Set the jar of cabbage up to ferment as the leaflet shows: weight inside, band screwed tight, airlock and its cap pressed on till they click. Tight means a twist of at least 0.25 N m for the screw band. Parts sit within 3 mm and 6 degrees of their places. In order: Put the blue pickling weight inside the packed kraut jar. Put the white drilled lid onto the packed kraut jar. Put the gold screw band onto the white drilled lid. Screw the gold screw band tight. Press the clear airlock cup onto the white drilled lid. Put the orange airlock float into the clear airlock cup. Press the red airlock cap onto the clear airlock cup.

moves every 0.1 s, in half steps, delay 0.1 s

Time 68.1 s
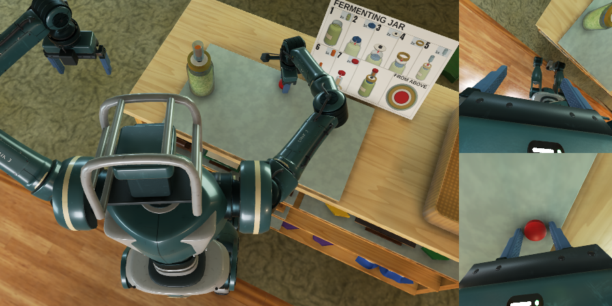C569 R552827444500600500496500600053e568747375 L408728392500600500600500498110e355692341

hold
hold
hold
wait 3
R491472499
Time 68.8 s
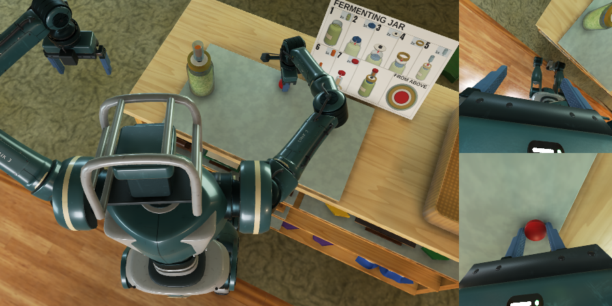C569 R552827444500600500496500600041e568747375 L408728392500600500600500498110e355692341

R482442498
R466414499
R454406497
R444402497
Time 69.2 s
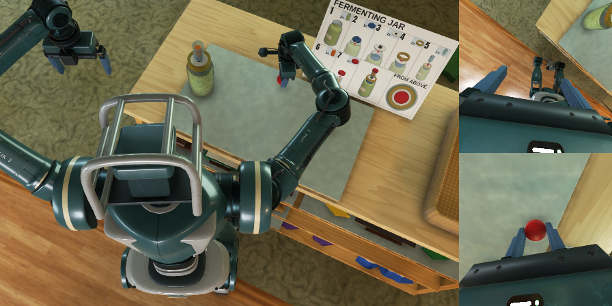C569 R547814444500600500496500600041e568739374 L408728392500600500600500498110e355692341

R439404496
R435406498
R435408498
R431410497
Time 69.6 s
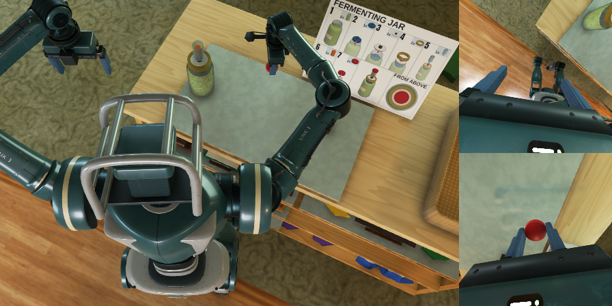C569 R534794444500600500496500600041e564731376 L408728392500600500600500498110e356692341

R427414497e460454514
R423418498e454454514
R419422499
R414428497
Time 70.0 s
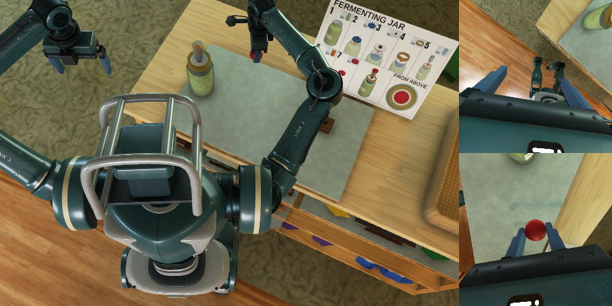C569 R519776443500600500496500600041e555722379 L408727392500600500600500498110e355692341

R409434496
R403444496
R397454497
R392472496
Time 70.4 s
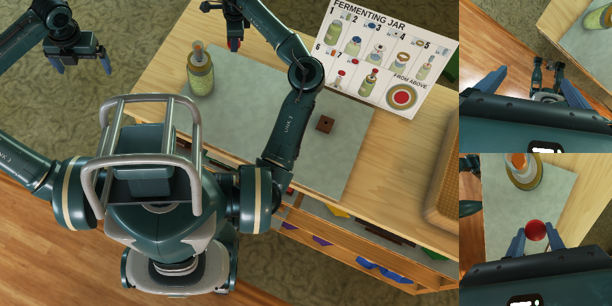C569 R499763443500600500496500600041e541716383 L408728392500600500600500498110e355692341

R392486496
R412502498
R436508500
R468506499
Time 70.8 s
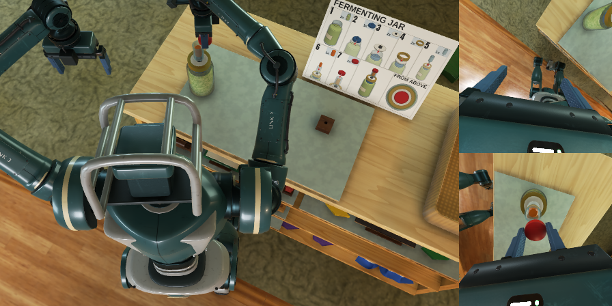C569 R479761442500600500496500600041e526716386 L408728392500600500600500498110e355692341

hold
R500500500
hold
hold
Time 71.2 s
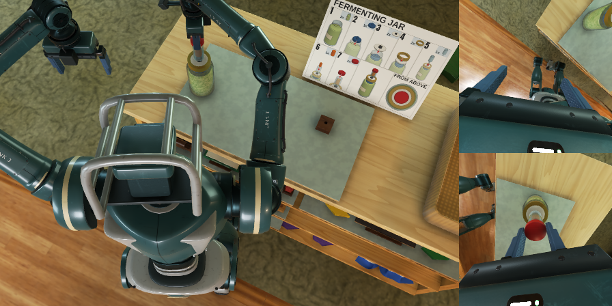C569 R477761442500600500496500600041e525716386 L408728392500600500600500498110e355692341

R500504500
R502506499
R502510499
R500510500
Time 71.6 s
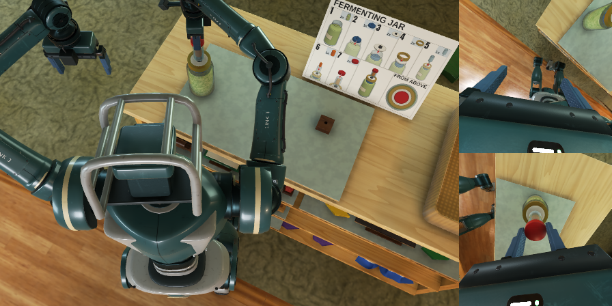C569 R477762442500600500496500600041e526716386 L408728392500600500600500498110e355692341

R500510500
R500510500
R500510500
R500510500
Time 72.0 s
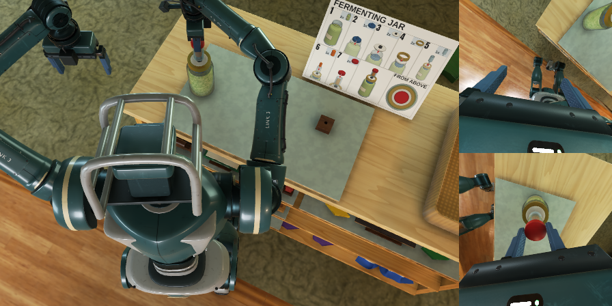C569 R477765442500600500496500600041e526717386 L408728392500600500600500498110e355692341

R500510500
R500510500
R500508500
R500508500
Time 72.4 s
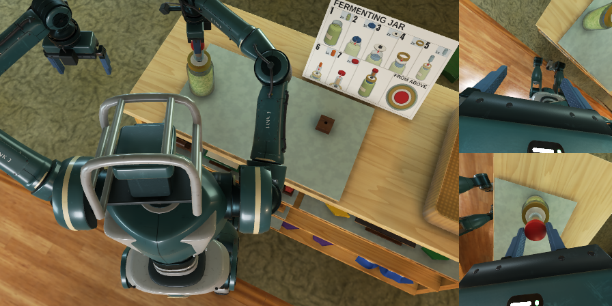C569 R477767442500600500496500600041e527718386 L408728392500600500600500498110e355692341

R500508500
R500508500
R500512500
R500514500
R500500500
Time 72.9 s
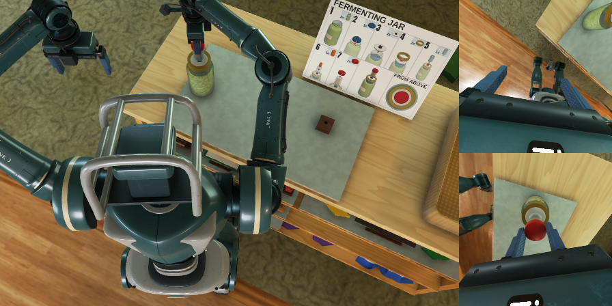C569 R477767442500600501496499600041e527718386 L408727392500600501600500498110e355692341

hold
hold
hold
hold
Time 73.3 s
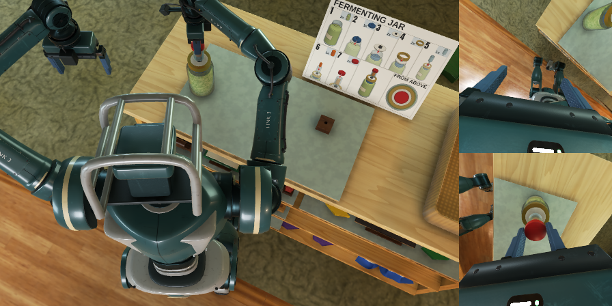C569 R477767442500600500496500600041e527718386 L408728392500600500600500498110e355692341

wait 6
R502498499500500500515
hold
R500498500
hold
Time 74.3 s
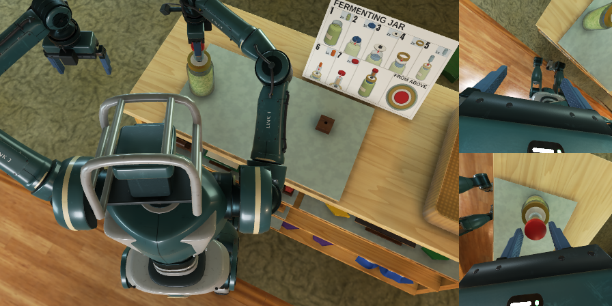C569 R477767442500600500496500600056e527718386 L408727392500600500600500498110e355692341

R500488500
R502468499
R514452486
R534448464
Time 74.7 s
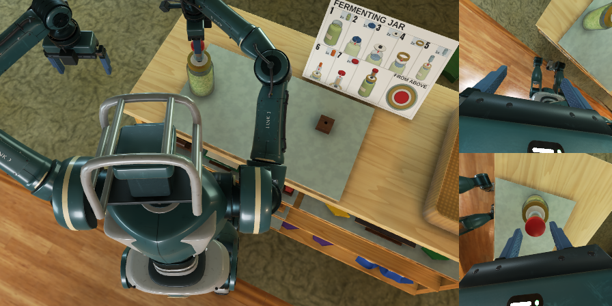C569 R478761441500600500496500600056e527715385 L408728392500600500600500498110e355692341

R555456446500500500504
R564468437
R567482431
R567494431497500499500
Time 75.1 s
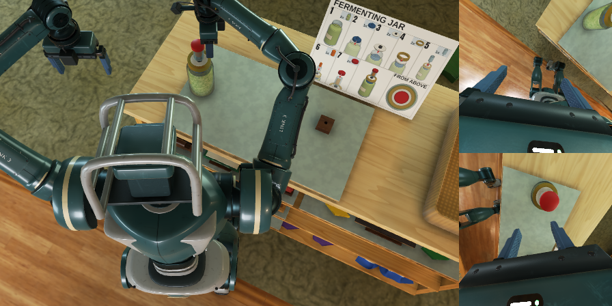C569 R490754429500600501496499600060e545710378 L408728392500600500600500498110e355692341

R559504440
R544510457
R525510474
R510506488
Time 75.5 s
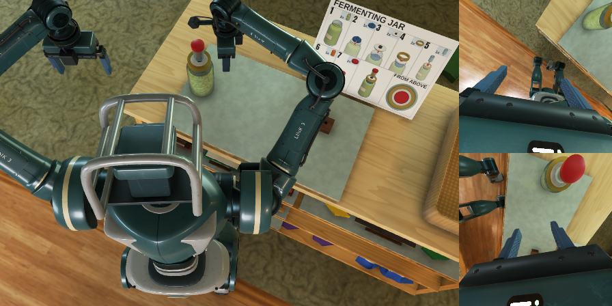C569 R499755419500600500496500600060e557711372 L408727392500600500600500498110e355692341

hold
hold
hold
hold
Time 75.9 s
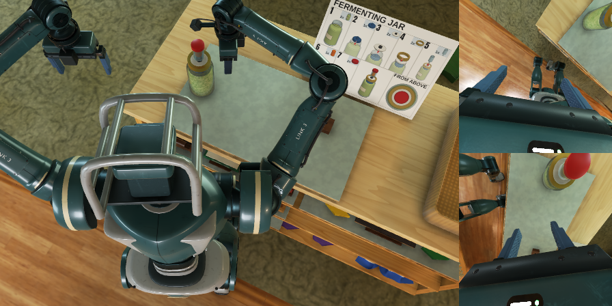C569 R500755419500600500496500600060e557711372 L408728392500600500600500498110e355692341

hold
hold
hold
hold
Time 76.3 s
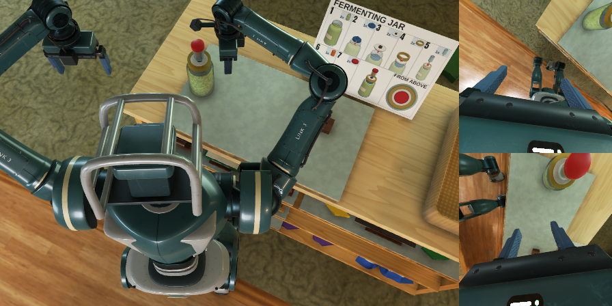C569 R500755419500600500496500600060e557711372 L408728392500600500600500498110e355692341

done
